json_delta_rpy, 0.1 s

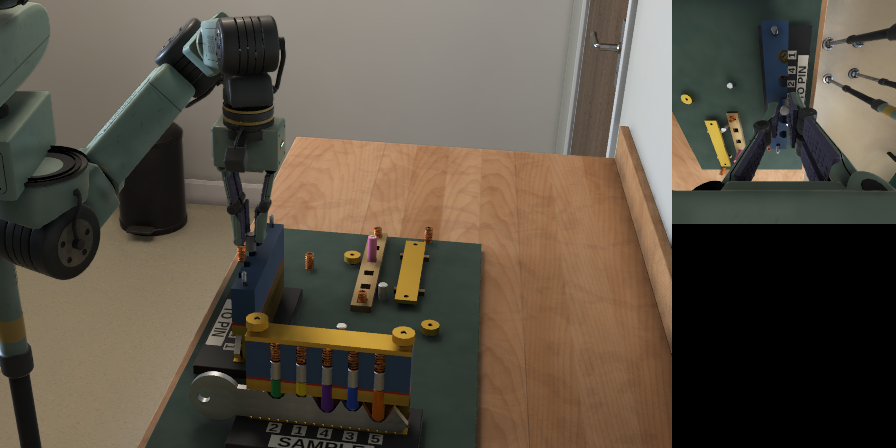R 518 -69 175, 0 0 -100, -99 15 0, 11. Base. Camera 616 -1220 744, 1 90 -44, 100 0 2

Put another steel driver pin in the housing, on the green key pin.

{"arm": {"position": {"x": 0.3, "y": 0.3, "z": -1.6}, "grip": 0.07}}
